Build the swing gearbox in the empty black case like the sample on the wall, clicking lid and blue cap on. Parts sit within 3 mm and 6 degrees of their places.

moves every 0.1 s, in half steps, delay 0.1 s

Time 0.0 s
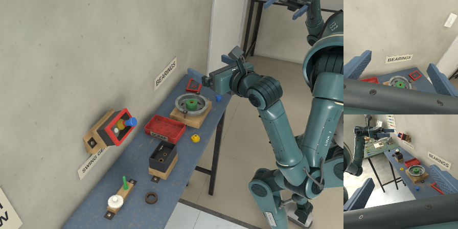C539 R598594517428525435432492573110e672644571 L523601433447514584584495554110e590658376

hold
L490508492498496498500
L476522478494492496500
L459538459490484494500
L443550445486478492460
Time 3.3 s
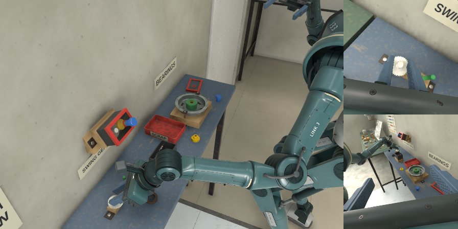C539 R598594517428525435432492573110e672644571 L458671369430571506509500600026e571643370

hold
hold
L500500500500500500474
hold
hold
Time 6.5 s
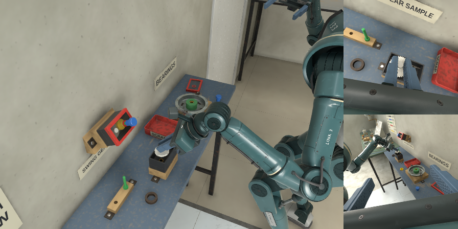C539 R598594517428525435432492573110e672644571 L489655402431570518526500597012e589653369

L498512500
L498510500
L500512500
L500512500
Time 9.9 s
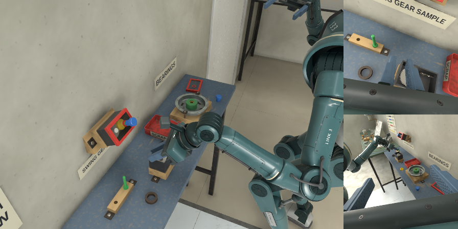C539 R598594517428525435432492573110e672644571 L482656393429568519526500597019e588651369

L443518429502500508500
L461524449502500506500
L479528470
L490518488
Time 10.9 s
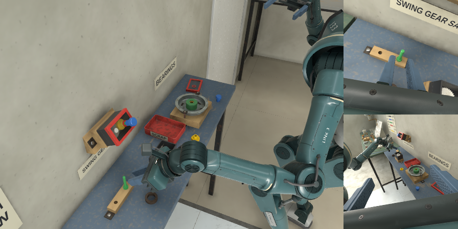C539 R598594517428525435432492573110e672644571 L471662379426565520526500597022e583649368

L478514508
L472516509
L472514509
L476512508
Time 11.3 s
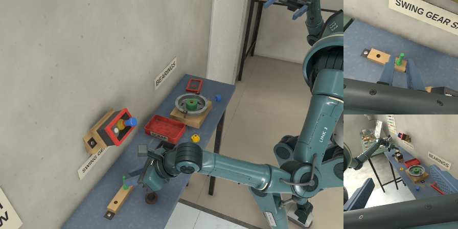C539 R598594517428525435432492573110e672644571 L467665380426564520526500597022e581649370

L482508506
L490504502
hold
L500500500
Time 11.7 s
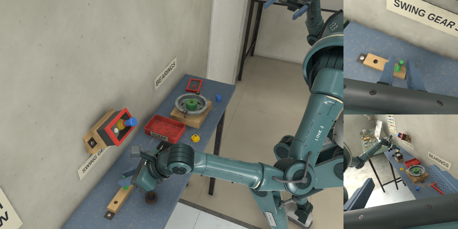C539 R598594517428525435432492573110e672644571 L463667382426564520526500597022e577648371

L502500500500498500478
hold
L500500500500500500500
hold
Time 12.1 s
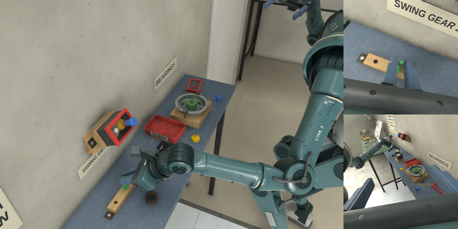C539 R598594517428525435432492573110e672644571 L463666382426564519525500597009e578648371

hold
hold
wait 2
L500478500
L502456502e492490496
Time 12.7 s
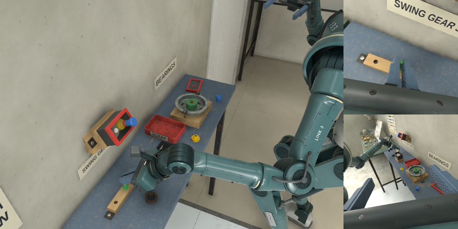C539 R598594517428525435432492573110e672644571 L463665382426564520526500597006e577647371

L510442508e494490494
L520440518
L541444535
L559448553
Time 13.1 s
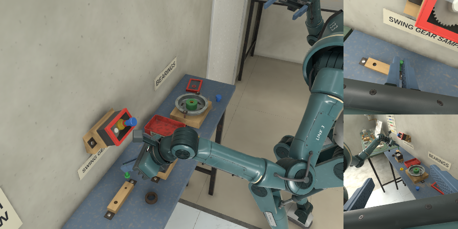C539 R598594517428525435432492573110e672644571 L466654385426564519525500597006e577646369

L571452563
L573456565
L573468565
L569484563500502498500
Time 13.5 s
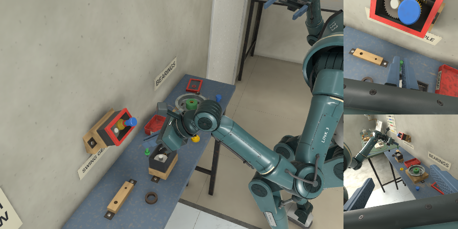C539 R598594517428525435432492573110e672644571 L481643398425564519525500597006e583648368

L555516551
L537544535
L520552520
L508544508
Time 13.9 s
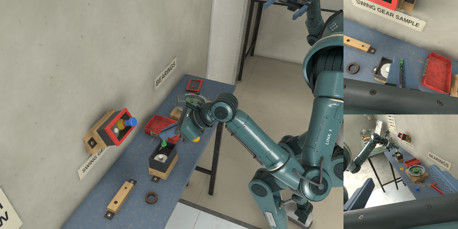C539 R598594517428525435432492573110e672644571 L492648408426564520526500597006e589653370

L502526502
hold
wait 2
L500502500
L500506500
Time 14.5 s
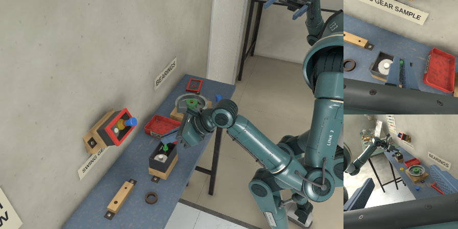C539 R598594517428525435432492573110e672644571 L492652408426564520526500596006e592655371

L500512500
L498510502
L498508502
L498508502
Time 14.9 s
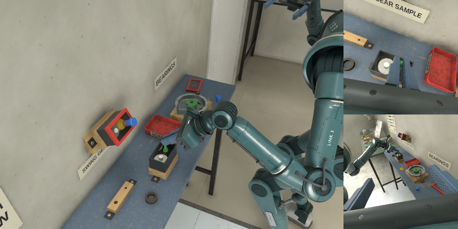C539 R598594517428525435432492573110e672644571 L492654408426564520526500596006e593655371

L498510502
L500510500
L500512500
L500512500
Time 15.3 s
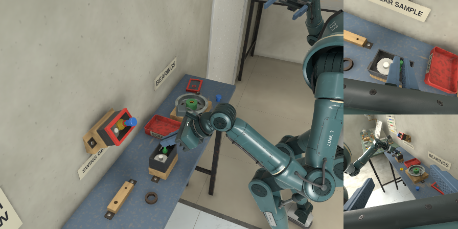C539 R598594517428525435432492573110e672644571 L492656409426564520526500596006e594656372

L500512500
L500512500
L500510500
L500508500
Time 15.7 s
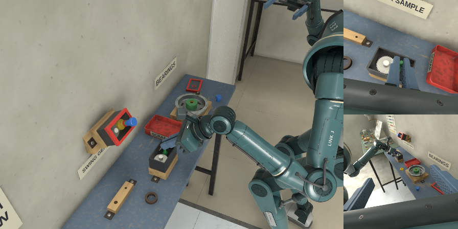C539 R598594517428525435432492573110e672644571 L492659409426564520526500596006e595657372

hold
hold
L500504498500500498510
L500502498
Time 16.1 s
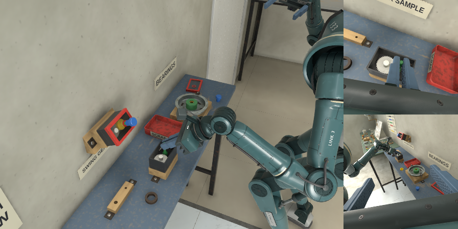C539 R598594517428525435432492573110e672644571 L492659408426564520526500596011e595657372

L500498500
hold
hold
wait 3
L500480500
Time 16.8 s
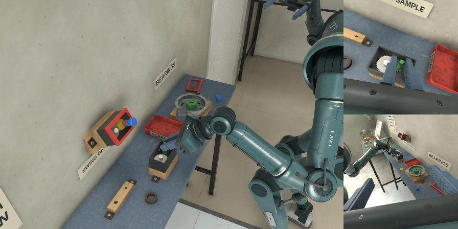C539 R598594517428525435432492573110e672644571 L492659408426564520526500596016e595657372

L500460500
L504450504500506500500
L512454510502512502500
L529478527502516504500
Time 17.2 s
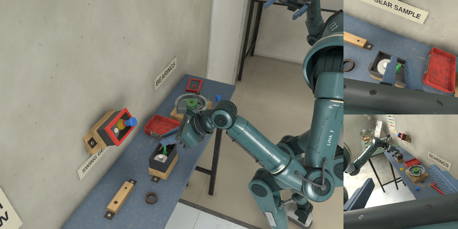C539 R598594517428525435432492573110e672644571 L492652409426564521528500596016e592655371

L549506543500522504511
L563528555502526504500
L569538559502530504500
L573544563502532504500
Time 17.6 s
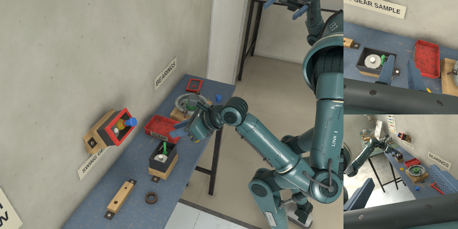C539 R598594517428525435432492573110e672644571 L504653419429561535545500589027e603657371

L573546563504532504500
L565546555504530504500
L555546547504526504500
L537542533502520502500
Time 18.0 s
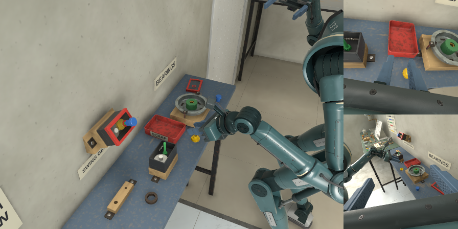C539 R598594517428525435432492573110e672644571 L517661430436559550562500578027e614658372

L520534518502514500500
L508520506502508500500
hold
hold
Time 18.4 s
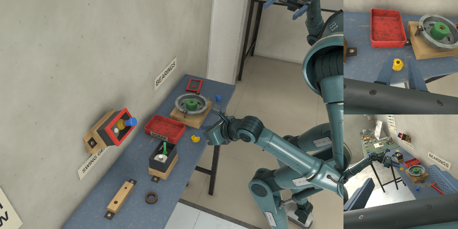C539 R598594517428525435432492573110e672644571 L522669435442557558570500571027e620658372

hold
L490514508
L482528514498500500500
L482532514
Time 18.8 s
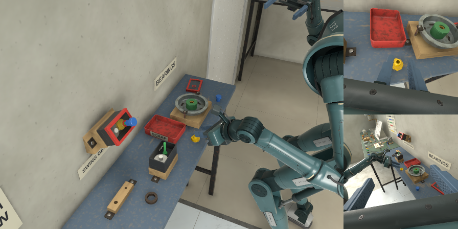C539 R598594517428525435432492573110e672644571 L522670435442557558570500571027e619658372

L488526508
L494516504
hold
hold
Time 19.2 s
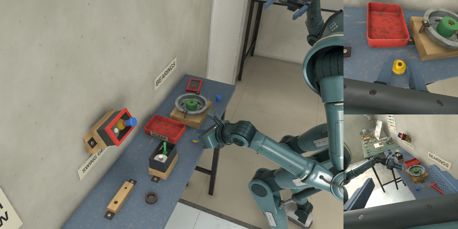C539 R598594517428525435432492573110e672644571 L519676438442558558571500571027e617660374

L500498500500500500473
hold
hold
hold
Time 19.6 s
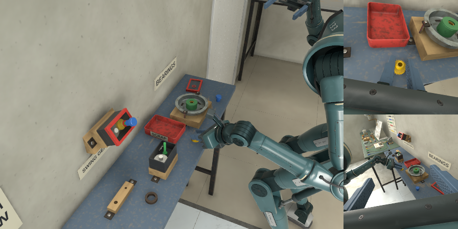C539 R598594517428525435432492573110e672644571 L519675438442558558571500571013e617660374

hold
hold
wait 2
L500478500
L498454498500498500500
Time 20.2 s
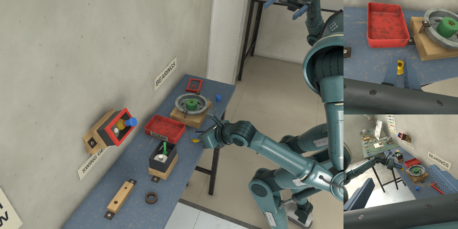C539 R598594517428525435432492573110e672644571 L519674438442557558570500571012e616660374

L488434486500494500500
L477428472500492500500
L457432453500492500500
L443442439500490500500
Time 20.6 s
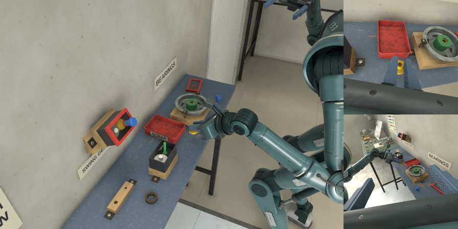C539 R598594517428525435432492573110e672644571 L515660433439557555567500574012e611658372

L435448429500490500500
L433452427500490500500
L435462429500490500500
L441472435500490500500
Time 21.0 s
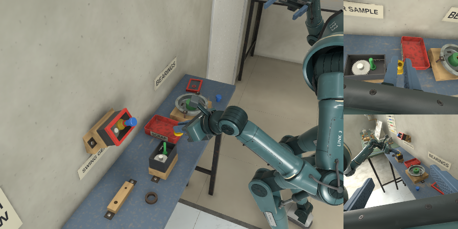C539 R598594517428525435432492573110e672644571 L501649418436558551562500579012e600653367

L455490451500492500500
L471508469500494500500
L486510486
hold
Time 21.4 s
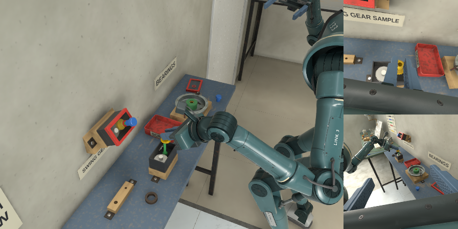C539 R598594517428525435432492573110e672644571 L493648409434558548558499582012e594650365

hold
hold
L500502500
L500506498
L500508500
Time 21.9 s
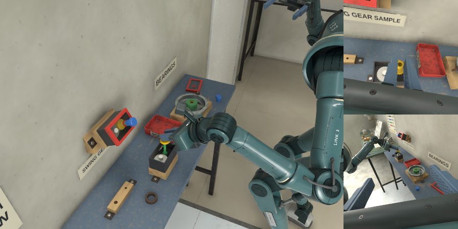C539 R598594517428525435432492573110e672644571 L492648408433558547558500582012e594650366

L500508502
L498506502
L496508502
L498510502
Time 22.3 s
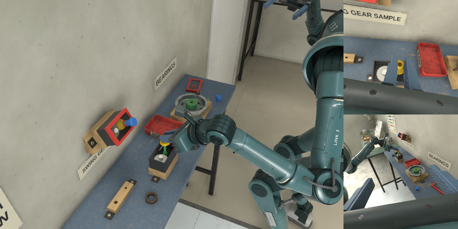C539 R598594517428525435432492573110e672644571 L492651409433558547558499582012e595651366

L500510502
L500512500
L500512500
L500512500
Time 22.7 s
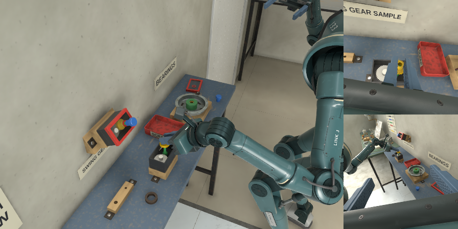C539 R598594517428525435432492573110e672644571 L492653409433558547558500582012e595652367

L500510500
L500510500
L500512500
L500512500
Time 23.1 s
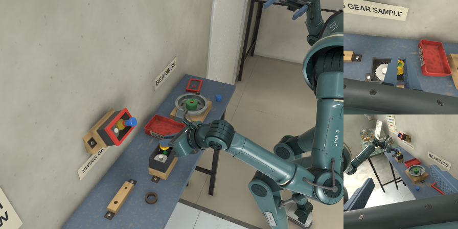C539 R598594517428525435432492573110e672644571 L492655409433558547558500582012e596652367

L500512500
L500512500
L500512500
L500510500
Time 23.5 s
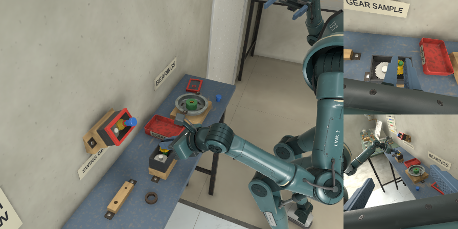C539 R598594517428525435432492573110e672644571 L492658409433558547558499582012e597653367

L500510500
L500512500
L500512500
L500512500
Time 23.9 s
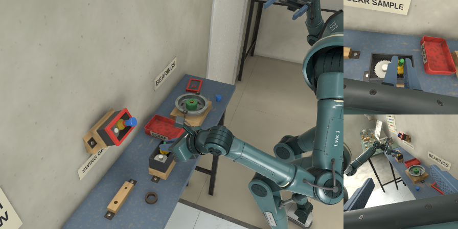C539 R598594517428525435432492573110e672644571 L492660409433558547558500582012e598654368

L500512500
L500510500
L500508500
hold
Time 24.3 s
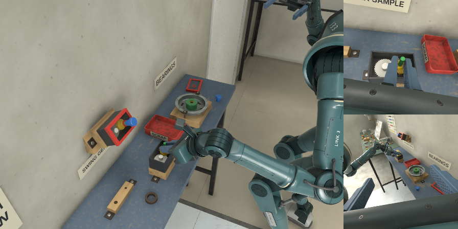C539 R598594517428525435432492573110e672644571 L492662409433557547558500582012e599654369

hold
L500504500500500498510
L500502500500500498506
hold
hold
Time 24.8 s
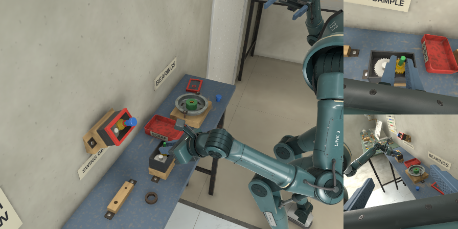C539 R598594517428525435432492573110e672644571 L492662409433558547558499582018e599654368

L500498500
hold
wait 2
L500478500
L500456500
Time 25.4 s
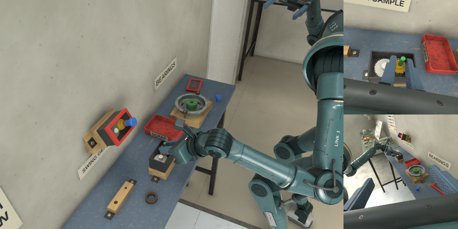C539 R598594517428525435432492573110e672644571 L492662409433558547558499582018e598654368

L502448506500502500500
L506454516500506500500
L513472544498514498500
L521490574498522498500
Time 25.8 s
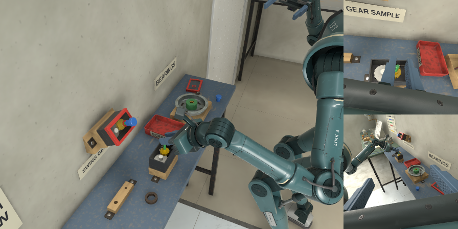C539 R598594517428525435432492573110e672644571 L492652410434558549559499581018e595651366

L524502597498528498500
L528508605496530498540
L530508609496532496540
L530508609496532496540
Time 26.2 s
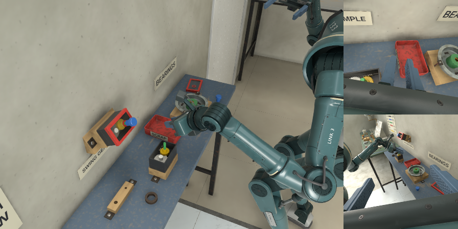C539 R598594517428525435432492573110e672644571 L498652432448560560575500566027e586648367

L530508607498532498540e450492519
L530508605498532498535e447492525
L532508607496532498500e441488529
L530508607496532498500e437490537
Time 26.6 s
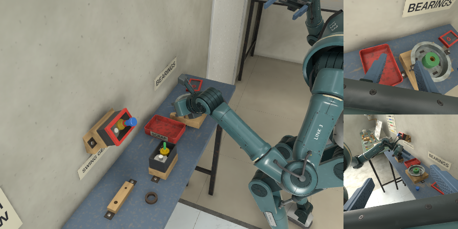C539 R598594517428525435432492573110e672644571 L504654456464563569589500546063e574646371

L530508605496532498500e439496549
L530508603496532500500e443504561
L530508607498532500500
L530508607498532500500
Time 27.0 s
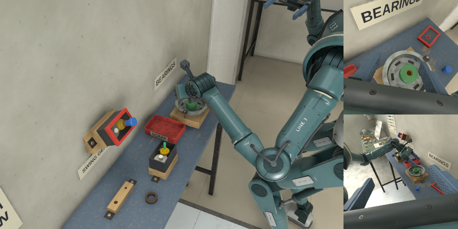C539 R598594517428525435432492573110e672644571 L510655476480566573596500527076e564646380

L530506607496532500500
L530506607496532500500
L530510605496532500500e472510603
L530516601496532500500
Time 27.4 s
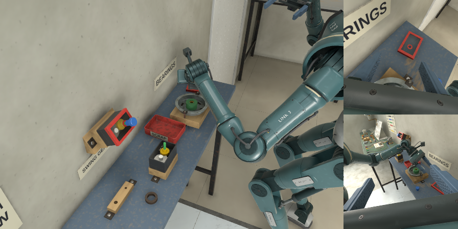C539 R598594517428525435432492573110e672644572 L517657499497568573600500503076e554647399

L526530589496528500500
L521542572498526502500
L513546544498520502500
L506540520498514500500
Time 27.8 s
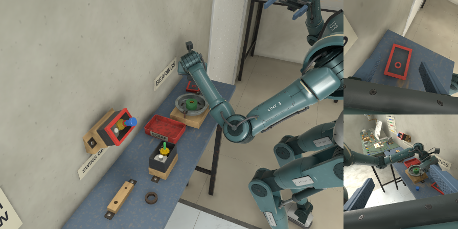C539 R598594517428525435432492573110e672644571 L522663518513570570598500481076e551648418

L502522506500506500500
hold
L500500498
hold
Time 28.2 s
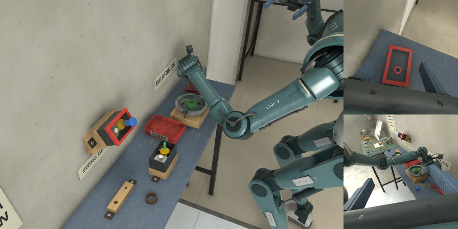C539 R598594517428525435432492573110e672644571 L523669521518571569597500475076e552649421

hold
L500500500
L502508502
L504520508
L504530510
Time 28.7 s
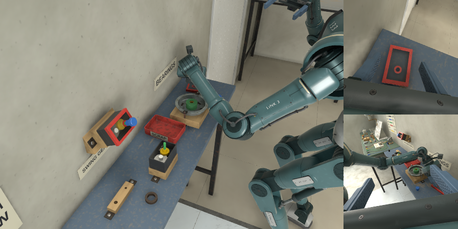C539 R598594517428525435432492573110e672644571 L523670521517571569597500475076e552650421

L502532510
L502530508
L500526504
L498518502
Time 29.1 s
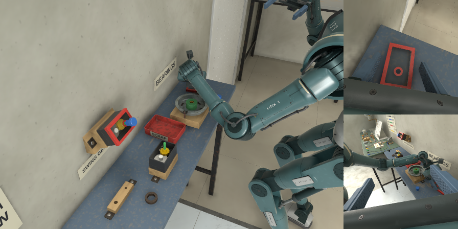C539 R598594517428525435432492573110e672644571 L524676522517571569597500475076e554651422

hold
L500502500
L500500498500500500460
L500500500500500500460
